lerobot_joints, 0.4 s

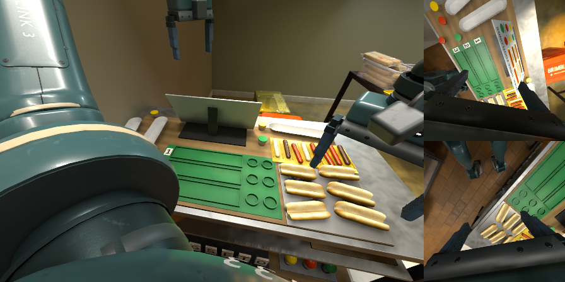R joints 113 11 -84 99 -66 96 -90, 351 28 278, 0 0 -100, 0 100 0, 110. L joints -11 136 6 72 -44 95 84, 406 498 378, 1 0 -100, 100 4 1, 110. Torso joints 407. Base. Head 48 40. Camera 86 63 484, 51 57 -64, 74 -67 0
{"right_j1.pos": 113.1, "right_j2.pos": 11.2, "right_j3.pos": -84.2, "right_j4.pos": 98.6, "right_j5.pos": -65.9, "right_j6.pos": 96.3, "right_j7.pos": -90.1, "right_grip.pos": 100, "left_j1.pos": -10.9, "left_j2.pos": 136.5, "left_j3.pos": 5.8, "left_j4.pos": 72.0, "left_j5.pos": -44.2, "left_j6.pos": 95.5, "left_j7.pos": 84.3, "left_grip.pos": 100, "t1.pos": 406.7, "forward.pos": 0.0, "left.pos": 0.0, "turn_left.pos": 0.0, "pan.pos": 48.0, "tilt.pos": 40.0}

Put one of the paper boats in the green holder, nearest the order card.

{"right_j1.pos": 113.1, "right_j2.pos": 11.2, "right_j3.pos": -84.2, "right_j4.pos": 98.5, "right_j5.pos": -65.9, "right_j6.pos": 96.3, "right_j7.pos": -90.1, "right_grip.pos": 100, "left_j1.pos": -16.7, "left_j2.pos": 137.2, "left_j3.pos": 4.6, "left_j4.pos": 63.6, "left_j5.pos": -42.4, "left_j6.pos": 95.4, "left_j7.pos": 124.1, "left_grip.pos": 100, "t1.pos": 406.4, "forward.pos": 0.0, "left.pos": 0.1, "turn_left.pos": 0.0, "pan.pos": 48.0, "tilt.pos": 40.0}
